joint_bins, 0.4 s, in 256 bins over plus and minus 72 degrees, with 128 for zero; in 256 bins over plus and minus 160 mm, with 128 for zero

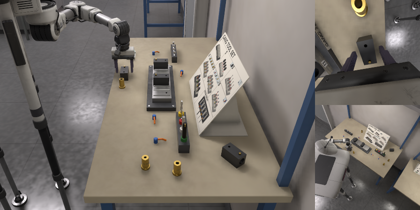R joints -61 86 95 135 97 89 39, 574 -42 903, 0 0 -100, -92 40 0, 66. Torso joints 685. Base. Camera 159 -1310 1610, 35 74 -57, 90 -43 0

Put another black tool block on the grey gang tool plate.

128 127 131 127 131 126 128 153 128 128 128 128
